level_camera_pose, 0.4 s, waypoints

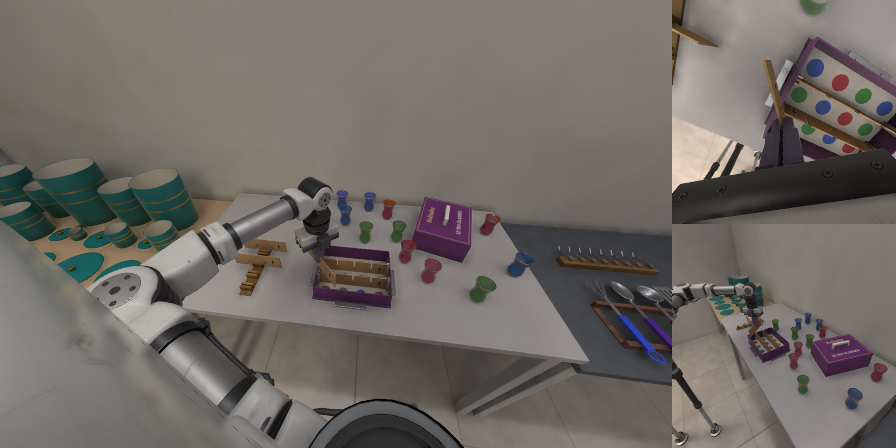R -51 512 440, -1 100 0, 84 1 55, 2. Base. Camera 628, 0 65 76, 100 0 0
R487628360499600500584501555002 B500500500

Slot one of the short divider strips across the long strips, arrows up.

R515628362500600500599500511000
